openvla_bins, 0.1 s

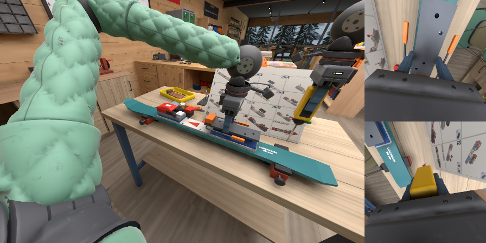R 416 -56 398, 0 84 55, 54 -46 70, 42. L 172 13 451, 1 83 55, -54 47 -70, 55. Base. Camera 1223, 0 -84 -55

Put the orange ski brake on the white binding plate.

128 128 128 128 128 128 74 128 129 129 128 128 128 105 128 128 128
